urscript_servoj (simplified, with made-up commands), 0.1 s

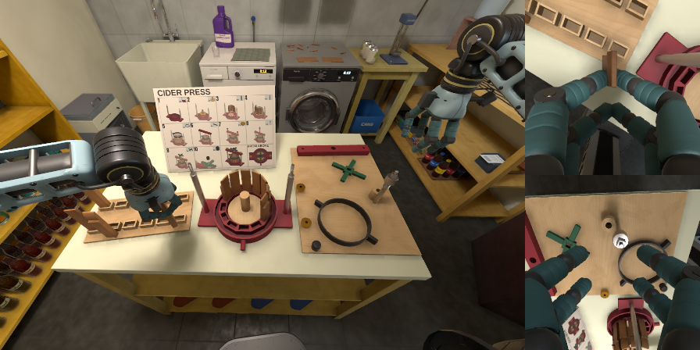R joints 89 65 -68 76 -95 111 19, 499 -448 1104, -1 1 -100, -99 15 1, 45, tips 19 -30 131, 19 30 131, -19 30 131, -19 -30 131. L joints 103 56 -102 127 -102 86 7, 433 202 1007, 25 12 -96, 45 -89 0, 2, tips 19 8 131, 19 -10 131, -19 -5 130, -19 5 130. Torso joints 726. Base. Head -6 48. Camera 132 -9 1425, 67 -7 -74, -11 -99 0
right: servoj([1.5512, 1.1295, -1.1826, 1.3258, -1.6634, 1.9293, 0.3342])
right: rq_move(153)
right: set_thumb([0.019, -0.030, 0.131])
right: set_index([0.019, 0.030, 0.131])
right: set_middle([-0.019, 0.030, 0.131])
right: set_ring([-0.019, -0.030, 0.131])
left: servoj([1.7920, 0.9827, -1.7888, 2.2082, -1.7738, 1.5001, 0.1259])
left: rq_move(250)
left: set_thumb([0.019, 0.008, 0.131])
left: set_index([0.019, -0.010, 0.131])
left: set_middle([-0.019, -0.005, 0.130])
left: set_ring([-0.019, 0.005, 0.130])
set_torso([0.726])
set_base([0.000, 0.000, 0.0000])
set_head([-0.1093, 0.8296])

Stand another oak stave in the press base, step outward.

right: servoj([1.5484, 1.1293, -1.1836, 1.3249, -1.6639, 1.9252, 0.3331])
right: set_thumb([0.019, -0.031, 0.131])
left: servoj([1.7864, 0.7821, -1.7750, 2.1744, -1.8036, 1.4107, -0.0637])
left: rq_move(255)
left: set_thumb([0.019, -0.008, 0.123])
left: set_index([0.019, 0.014, 0.117])
left: set_middle([-0.019, 0.015, 0.117])
left: set_ring([-0.019, -0.016, 0.117])
set_torso([0.727])
set_base([0.000, 0.000, -0.0002])
